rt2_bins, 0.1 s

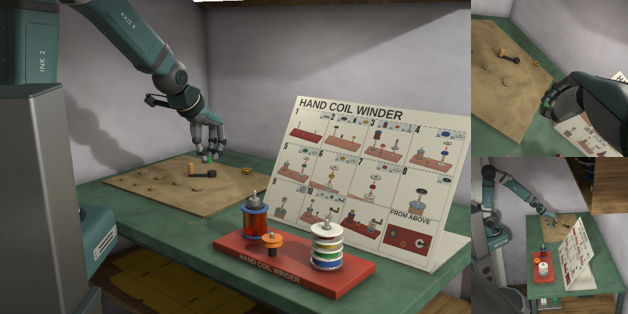R 420 -234 136, 1 0 -100, 81 -58 1, 7, tips 15 35 124, 24 57 125, 6 58 125. Base. Camera -767 -462 495, 95 13 -29, 13 -99 -4

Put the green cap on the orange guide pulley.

0 111 118 130 128 128 117 255 128 128 128 128 128 128 128 128 128 128 128 128
